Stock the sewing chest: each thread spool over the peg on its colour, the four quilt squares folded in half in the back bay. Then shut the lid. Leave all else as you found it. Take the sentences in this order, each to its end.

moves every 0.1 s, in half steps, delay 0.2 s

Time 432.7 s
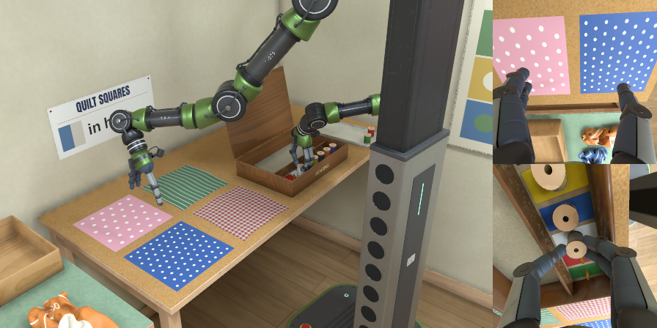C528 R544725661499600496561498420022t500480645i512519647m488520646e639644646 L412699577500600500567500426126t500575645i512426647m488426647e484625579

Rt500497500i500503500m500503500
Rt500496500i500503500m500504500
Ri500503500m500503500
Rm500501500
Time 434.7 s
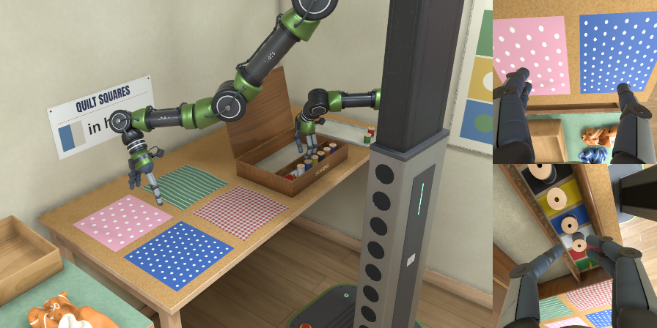C528 R549712666499600497548498413033t500474646i512525647m488525647e644643645 L412700577500600500567500426126t500575645i512426647m488426647e484625579

R595492592501528498500
R600492598501528498500
R604492603503530499500
R609494606504530498500
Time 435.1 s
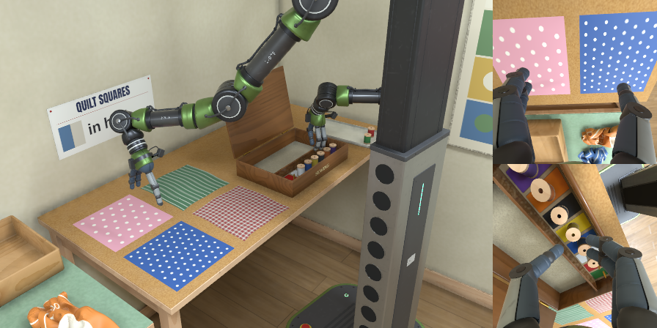C528 R562711679499600497533498406033t500474646i512525647m488525647e650641639 L412699577500600500567500426126t500575645i512426647m488426647e484625579

R611496607504530498500
R609498606504530498500
R606498604504530498500
R601498601504530498500
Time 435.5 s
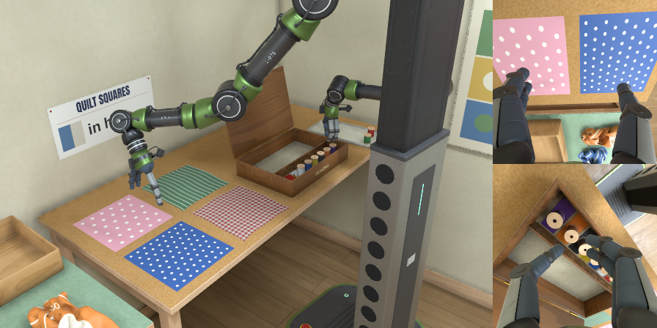C528 R580709698499600498515498401033t500474646i512525647m488525647e647640624 L412699577500600500567500426126t500575645i512426647m488426647e484625579

R597498596504528498500
R592502589501528498500
R587504586501528498500
R586508583501530498500
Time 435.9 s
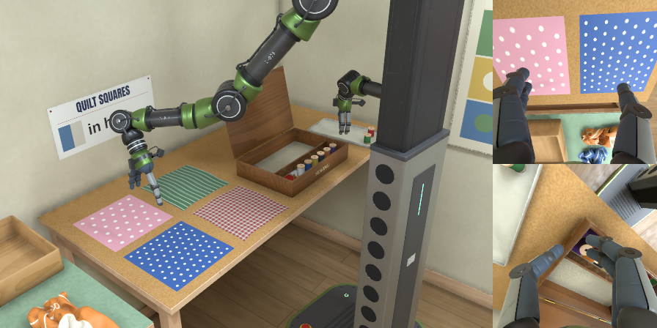C528 R594709712499600499501499400033t500474646i512525647m488525647e639640621 L412699577500600500567500426126t500575645i512426647m488426647e484625579

R584512582501530498500
R584516582501530498500
R583520581501528498500
R583524581501528498500
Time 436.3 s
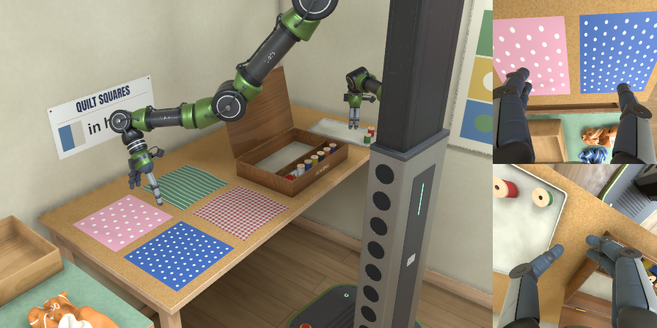C528 R608710725499600500485499401033t500474646i512525647m488525647e630643626 L412699577500600500567500426126t500575645i512426647m488426647e484625579

R583526581501528498500
R583528581501530498500
R579530579501528498500
R570526567500524500500
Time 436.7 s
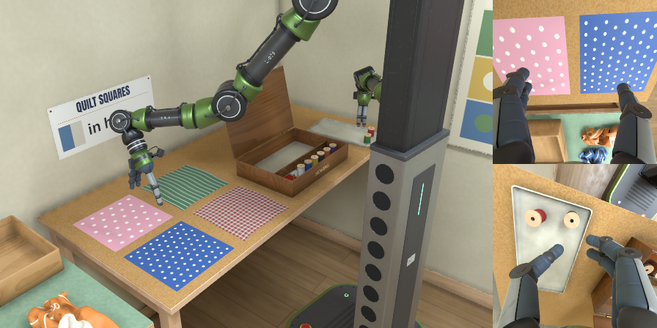C528 R620714739500600500469500405033t500474646i512525647m488525647e625645637 L412699577500600500567500426126t500575645i512426647m488426647e484625579

R556522553500520500500
R536512532
R520506516
hold
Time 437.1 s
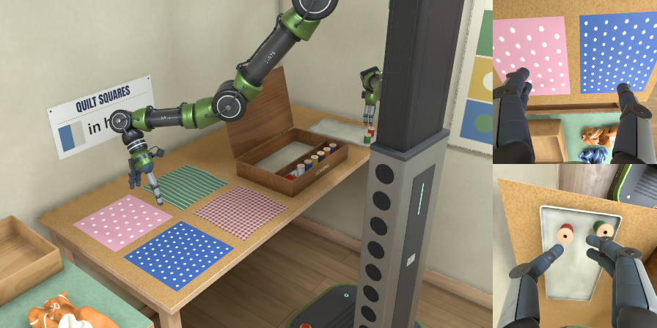C528 R632719750500600499456499410033t500474646i512525647m488525647e624645650 L412699577500600500567500426126t500575645i512426647m488426647e484625579

hold
hold
hold
R501506498t500495500i500505500m500505500
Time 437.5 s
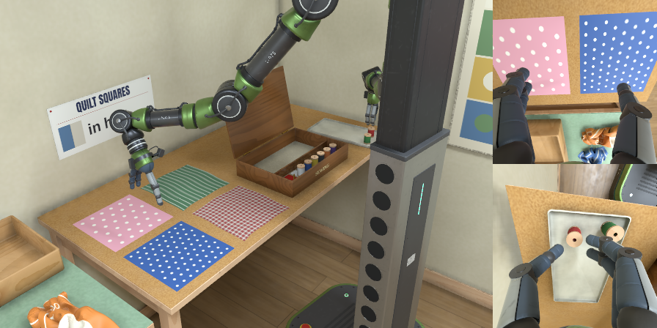C528 R634719752500600500454500411033t500474646i512525647m488525647e624645652 L412699577500600500567500426126t500575645i512426647m488426647e484625579

R501512498
R501522498
R502528501
R502534501
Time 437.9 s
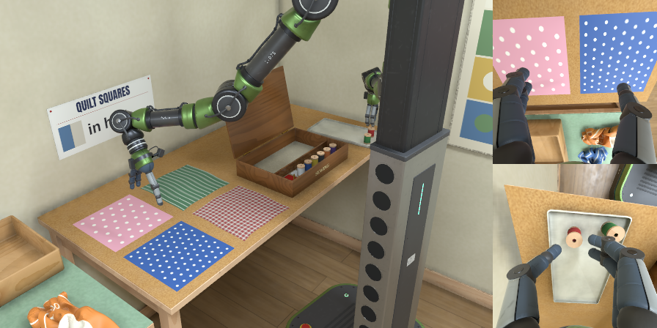C528 R634721752500600500454500411041t500470646i512529647m488529647e624645652 L412699577500600500567500426126t500575645i512426647m488426647e484625579

R503534499
R503530499
R503524499
R503516499
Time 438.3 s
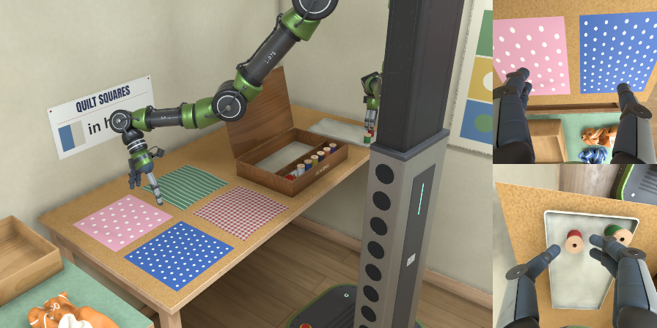C528 R634726752500600499454499411043t500469646i512529647m488530647e624645654 L412699577500600500567500426126t500575645i512426647m488426647e484625579

hold
hold
hold
hold
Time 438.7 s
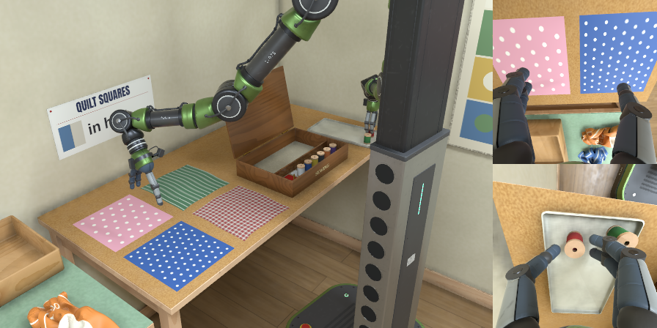C528 R634729752500600500454500411043t500469646i512530647m488530647e624645655 L412699577500600500567500426126t500575645i512426647m488426647e484625579

Rt500506500i500494500m500494500
hold
Rt500506500i500494500m500494500
Rt500506500i500494500m500494500
Rt500506500i500494500m500494500
Rt500506500i500494500m500494500
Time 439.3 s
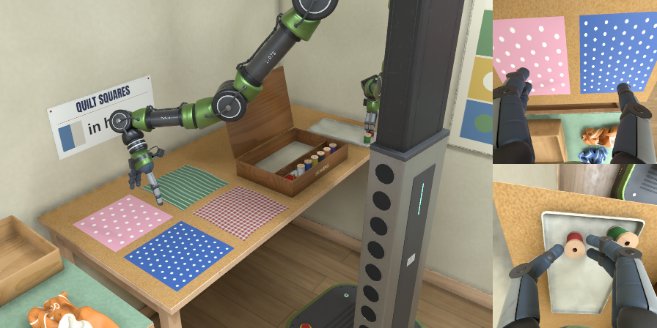C528 R634729752500600500454500411032t500475646i512524647m488524647e624645655 L412699577500600500567500426126t500575645i512426647m488426647e484625579

Ri500494499m500494499
Rt500504499i500497499m500497499
Rt500508497i500495498m500494498
Rt500513495i500492497m500492497
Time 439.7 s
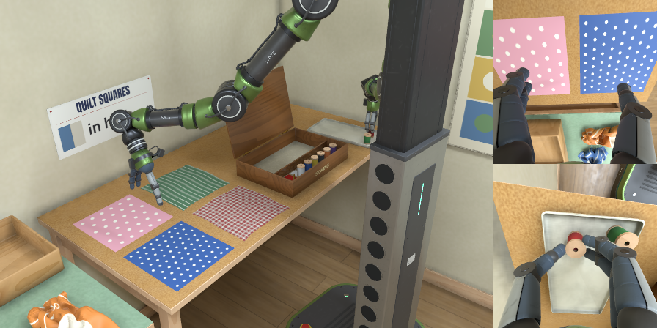C528 R634728752500600500454500411023t500479647i512519647m488520647e624645655 L412699577500600500567500426126t500575645i512426647m488426647e484625579

Rm500491497
Ri500491497
hold
Rm500490497
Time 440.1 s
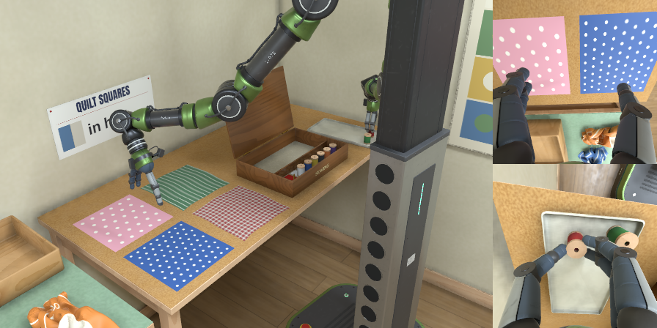C528 R634729752500600500454500411022t500481646i512519647m488520647e624645655 L412699577500600500567500426126t500575645i512426647m488426647e484625579

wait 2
R500476500
R501452498502498501500
R501428498502494501500
R499416494500490500500
R488420482500486500500
R471432468500482500500
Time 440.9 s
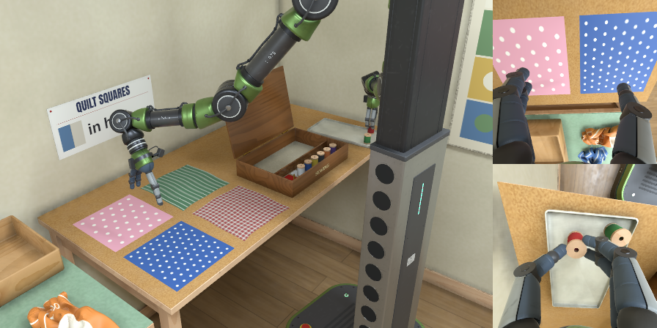C528 R634723752500600500455500411022t500481646i512519647m488520647e624645653 L412699577500600500567500426126t500575645i512426647m488426647e484625579

R449446443500478500500
R428456424500476500500
R414464407500476500500
R406472397500476500500
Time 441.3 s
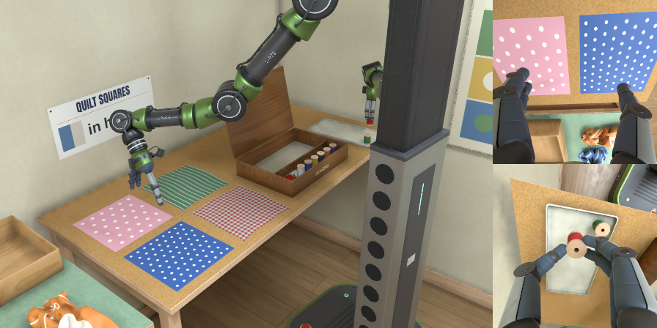C528 R630711748500600501463500407022t500481646i512519647m488520647e624645646 L412699577500600500567500426126t500575645i512426647m488426647e484625579

R406480397499476502500
R410488402499476502500
R415494408499474502500
R417498412499472502500
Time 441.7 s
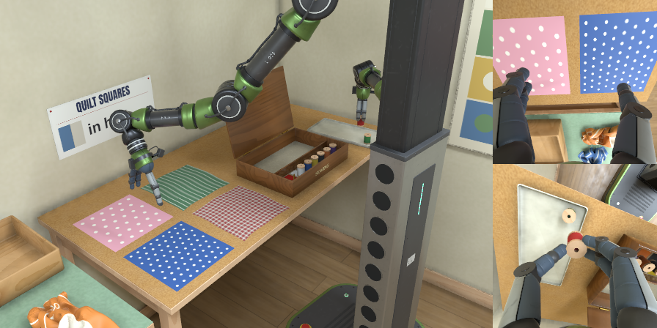C528 R613706731501600501477501403022t500481646i512519647m488520647e629643628 L412699577500600500567500426126t500575645i512426647m488426647e484625579

R421500414499472502500
R421500414499472502500
R422500415499472502500
R421500414499472502500
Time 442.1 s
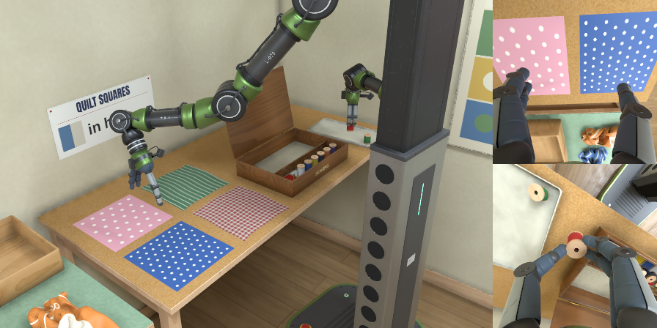C528 R601705718501600501490501400022t500481646i512519647m488520647e635641622 L412699577500600500567500426126t500575645i512426647m488426647e484625579

R421500414499472502500
R421500414499472502500
R421500414499472502500
R421500414499472502500
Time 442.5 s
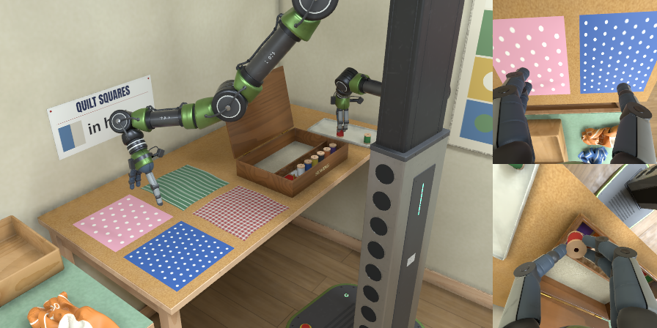C528 R588705705501600501506501400022t500481646i512519647m488520647e645639622 L412699577500600500567500426126t500575645i512426647m488426647e484625579

R421500414499472502500
R421500414499472502500
R419498413499472502500
R419498413497472501500
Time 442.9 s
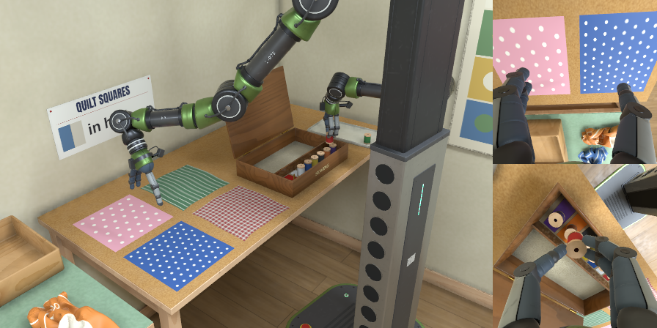C528 R575705691501600501521501402022t500481646i512519647m488520647e653639630 L412699577500600500567500426126t500575645i512426647m488426647e484625579

R418498410497472501500
R418500410497472501500
R418500410499472502500
R417500412499472502500
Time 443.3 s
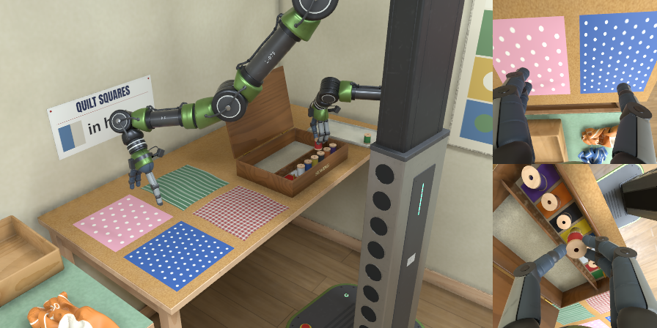C528 R560705675500600501538500408022t500481646i512519647m488520647e650641642 L412699577500600500567500426126t500575645i512426647m488426647e484625579

R417498412499472502500
R421498414497474501500
R431498424497476501500
R447498439498482499500
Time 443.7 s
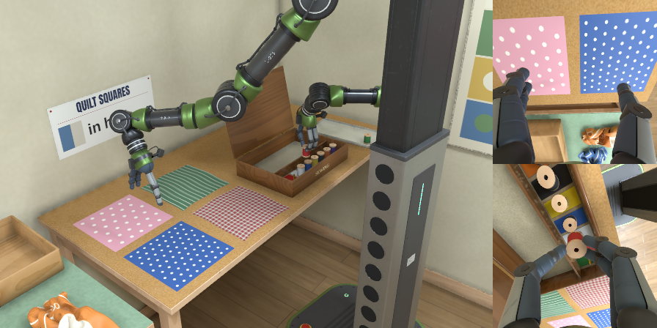C528 R548705663500600501550501414022t500481646i512519647m488520647e643643647 L412699577500600500567500426126t500575645i512426647m488426647e484625579

R468500461500488500500
hold
hold
hold
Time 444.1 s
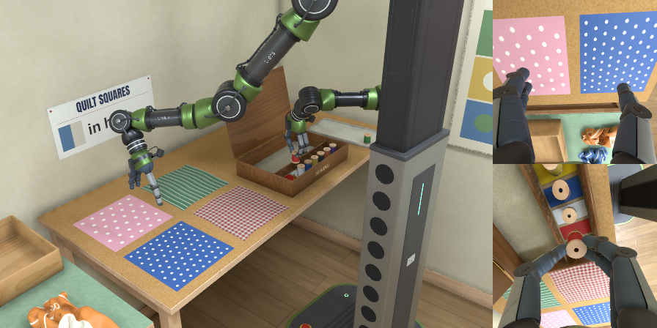C528 R538705652500600500560500420022t500481646i512519647m488520647e634645648 L412700577500600500567500426126t500575645i512426647m488426647e484625579

hold
hold
R502510501497500501500
R502524501496500499500
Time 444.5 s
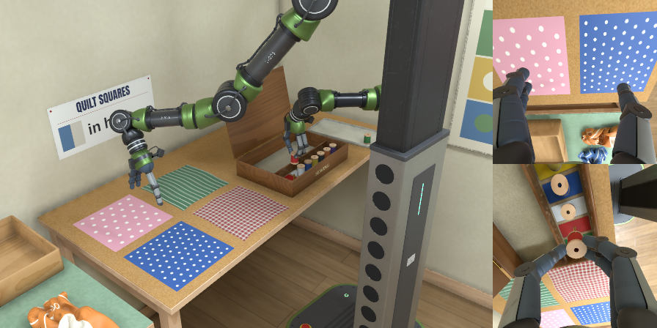C528 R537705652500600501561500420022t500481646i512519647m488520647e633645648 L412699577500600500567500426126t500575645i512426647m488426647e484625579

R501542503494500498500
R501554506494500498500
R502554504493500500500
R502546504t500510497m500490496
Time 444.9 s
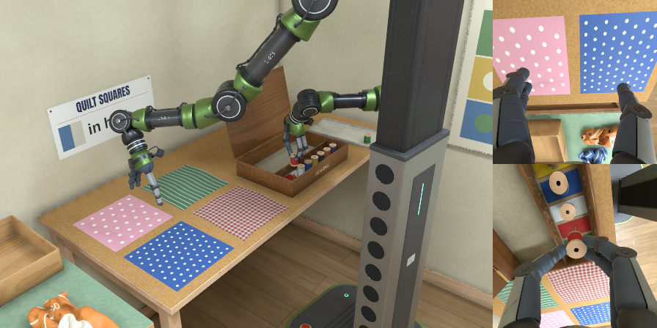C528 R537709652501600499561498420022t500481646i512519647m488520647e633645648 L412700577500600500567500426126t500575645i512426647m488426647e484625579

R503530502
hold
hold
hold
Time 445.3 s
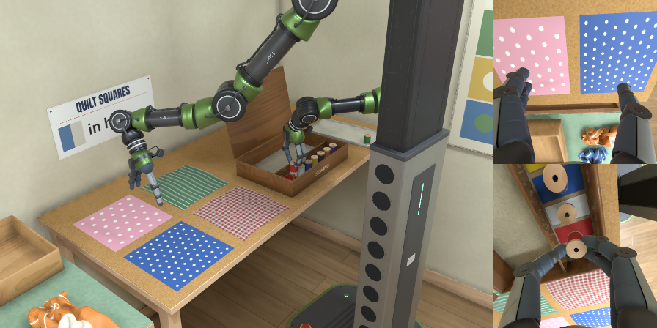C528 R537716652501600495561496420022t500481646i512519647m488519647e632645647 L412699577500600500567500426126t500575645i512426647m488426647e484625579

R503500499
hold
R503500499
R503502499
R503506499
R503508499
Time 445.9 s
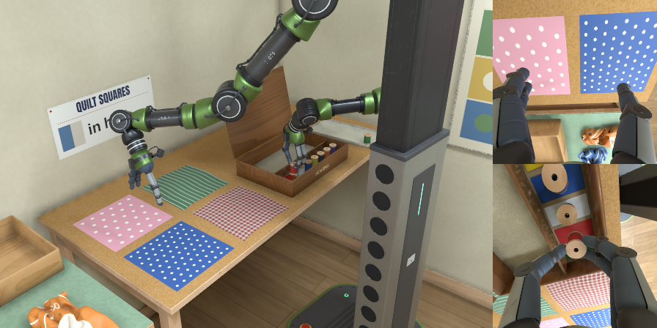C528 R537717652501600495561496421022t500480646i512519647m488519647e632645647 L412700577500600500567500426126t500575645i512426647m488426647e484625579

R503510499
R503510499
R503510499
R503510499
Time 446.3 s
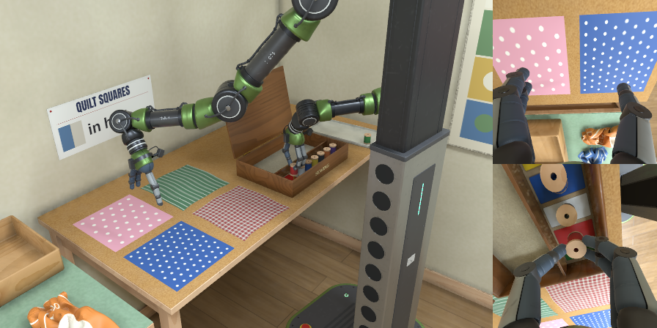C528 R537719652501600495560496420022t500480646i512519647m488519647e632645647 L412699577500600500567500426126t500575645i512426647m488426647e484625579

R503510499
hold
hold
hold
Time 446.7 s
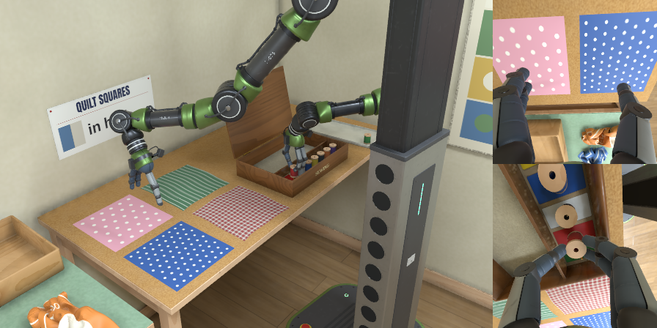C528 R537721652501600496561496421022t500480646i512519647m488519647e631645647 L412699577500600500567500426126t500575645i512426647m488426647e484625579

hold
R503504499
R503508499
R503512499
R503514499
R503516499
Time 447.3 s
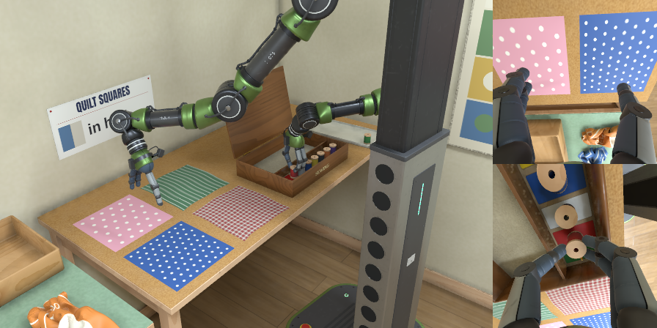C528 R537721652501600495561496421022t500480646i512519647m488519647e631645647 L412699577500600500567500426126t500575645i512426647m488426647e484625579

R502514501
R502510501
hold
hold
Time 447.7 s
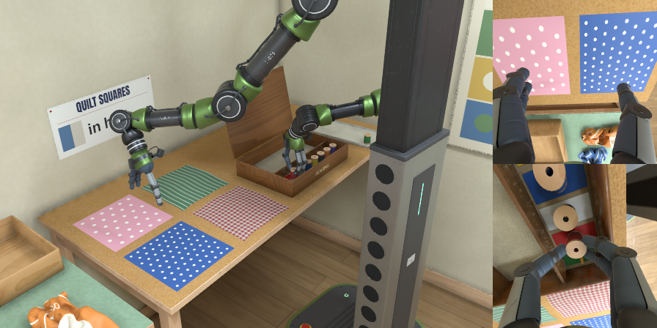C528 R537724652501600495561496421022t500480646i512519647m488519647e630645647 L412699577500600500567500426126t500575645i512426647m488426647e484625579

R503500499
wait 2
Rt500505498i500495498m500495498
Rt500499500i500499500m500499500
Rt500499500i500502500m500501500
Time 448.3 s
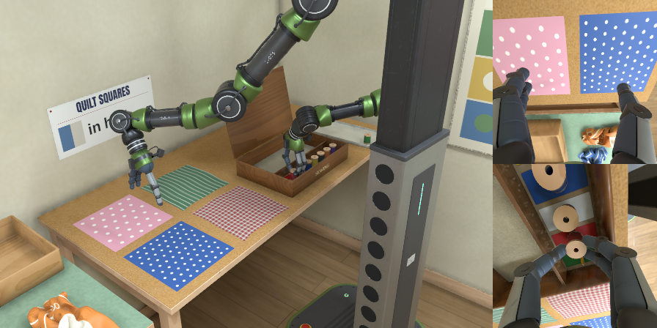C528 R537725652501600495561496421022t500480646i512519647m488519647e630645647 L412699577500600500567500426126t500575645i512426647m488426647e484625579

Rt500498500i500503500m500503500
Rt500497500i500504500m500504500
Rt500495500i500504500m500505500
Rt500497500m500503500
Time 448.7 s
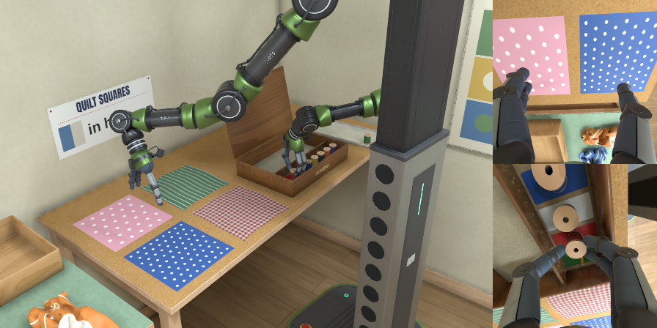C528 R537725652501600495561496421026t500478646i512521647m488521647e630645647 L412699577500600500567500426126t500575645i512426647m488426647e484625579

Rm500501500
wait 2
R503478499
R503456499
R504440501500502500500
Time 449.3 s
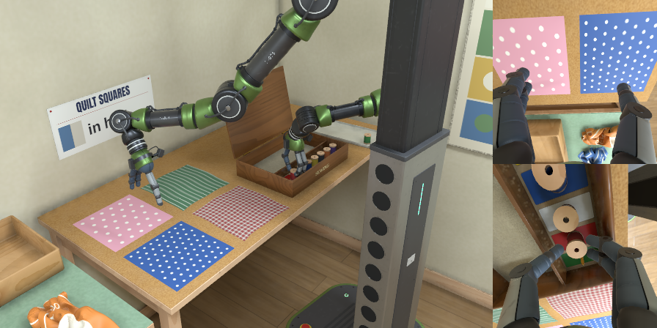C528 R537725652501600495561496421033t500474646i512524647m488525647e630645647 L412699577500600500567500426126t500575645i512426647m488426647e484625579

R506436502500506500500
R513448509500512500500
R524464519501518498500
R538478533501524498500
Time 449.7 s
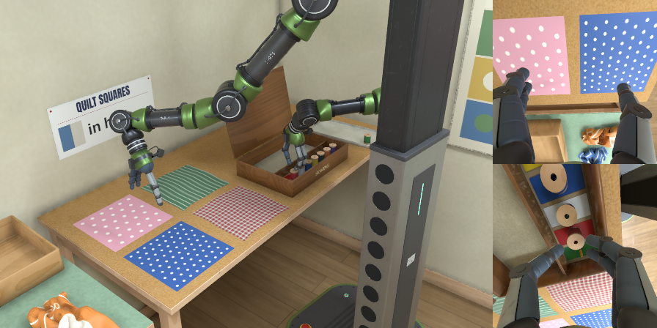C528 R537716652501600495559496419033t500474646i512525647m488525647e633645647 L412699577500600500567500426126t500575645i512426647m488426647e484625579

R552484545503526499500
R565486557503526499500
R577488568503526499500
R586490576503526499500
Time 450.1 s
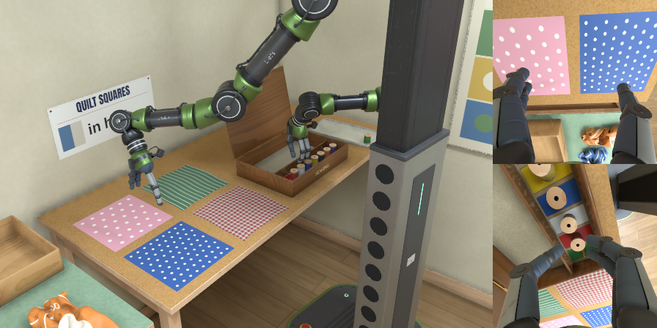C528 R541712657501600496550496414033t500474646i512525647m488525647e636644647 L412700577500600500567500426126t500575645i512426647m488426647e484625579

R595492584503526499500
R600492591503526499500
R605494594504526501500
R607494595504526501500
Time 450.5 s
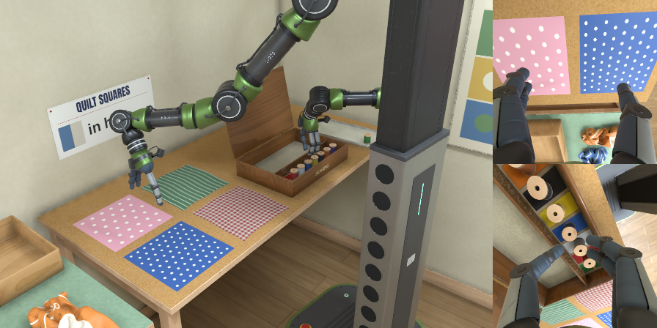C528 R554711668500600497537497407033t500474646i512525647m488525647e646643644 L412699577500600500567500426126t500575645i512426647m488426647e484625579

R609496596504526501500
R609496596503526499500
R607496595504526498500
R600498591504526498500
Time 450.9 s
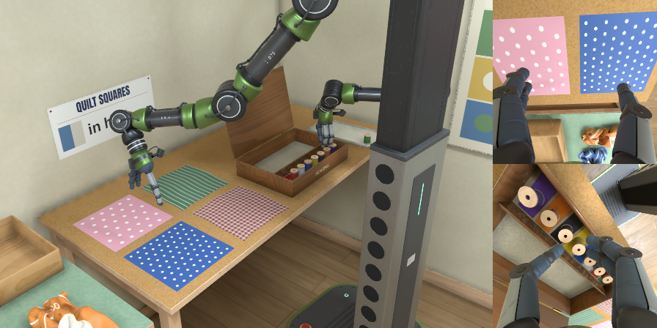C528 R571710684500600498523498403033t500474646i512525647m488525647e653640634 L412699577500600500567500426126t500575645i512426647m488426647e484625579

R597498586506526499500
R590502581503526499500
R587504579503526499500
R585508578503526499500
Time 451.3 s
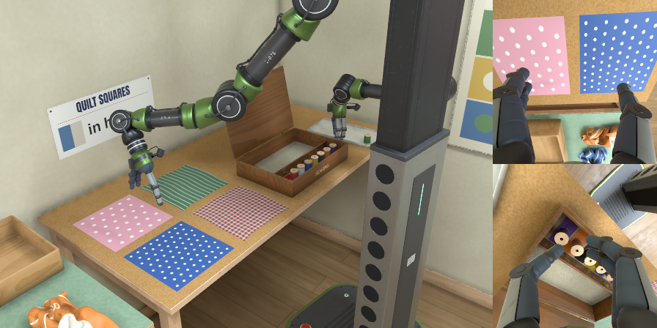C528 R587709698500600499509499400033t500474646i512525647m488525647e649638622 L412699577500600500567500426126t500575645i512426647m488426647e484625579

R584512575503526499500
R583516574501526498500
R583520574501524498500
R583524574501524498500
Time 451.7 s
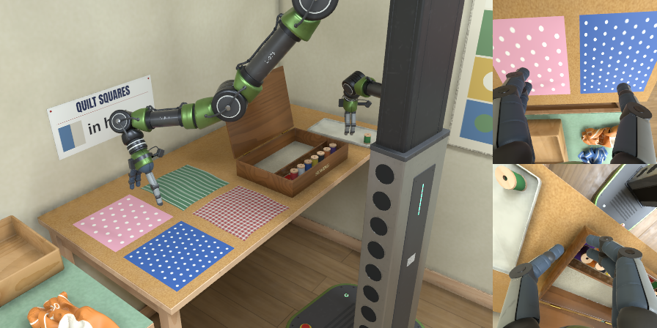C528 R600710711499600500494500400033t500474646i512525647m488525647e639640618 L412699577500600500567500426126t500575645i512426647m488426647e484625579

R583526574500526500500
R583528574500526500500
R582530571500526500500
R572526561501522498500
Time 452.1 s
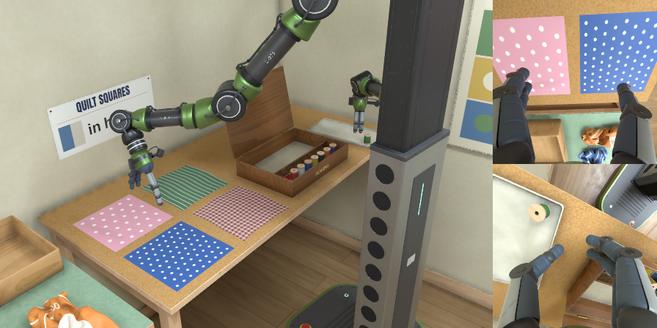C528 R613714723500600500481500402033t500474646i512525647m488525647e630642623 L412699577500600500567500426126t500575645i512426647m488426647e484625579

R557520548501516498500
R536512529501510498500
R520506514
R509502504
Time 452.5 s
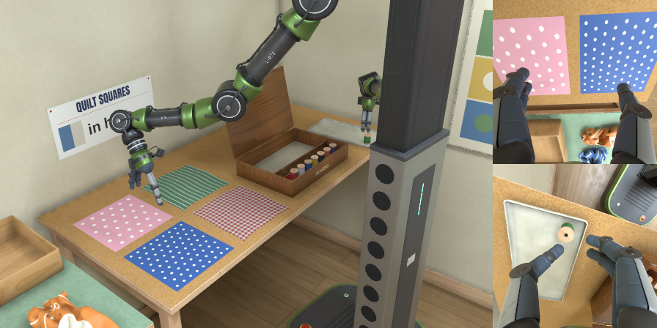C528 R624718733500600500468500405033t500474646i512525647m488525647e625644632 L412699577500600500567500426126t500575645i512426647m488426647e484625579

hold
hold
R502506501t500496500i500503500m500503500
R502514501t500495500i500505500m500505500
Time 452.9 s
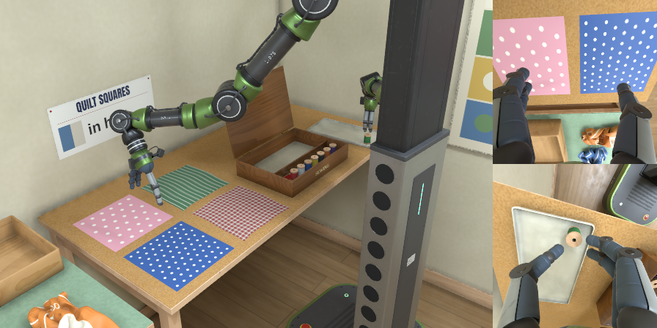C528 R626719735500600500466500406033t500474646i512525647m488525647e624644634 L412699577500600500567500426126t500575645i512426647m488426647e484625579

R502524501
R502530501
R502534501
R502536501
